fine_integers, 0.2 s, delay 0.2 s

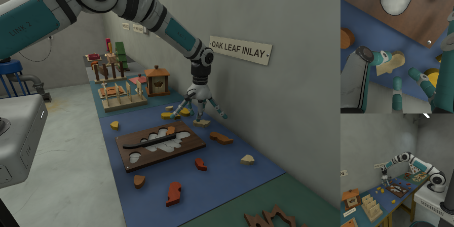R 718 129 50, -1 0 -100, 40 92 -1, 43, tips 0 -29 147, 111 -36 131, 17 24 147, -18 24 147, -111 -36 130. Base. Camera 330 -461 439, 35 80 -48, 92 -40 -1
71811,12880,4960,-6415,-30701,66,4287,0,-2904,14663,11120,-3596,13078,1727,2403,14688,-1750,2397,14659,-11147,-3639,13044,0,0,0

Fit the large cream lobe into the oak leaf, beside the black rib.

72017,12934,4842,-6435,-30798,-12,4294,0,-2882,14662,11321,-3668,12871,1742,2408,14684,-1765,2400,14655,-11334,-3729,12858,-5,14,-1
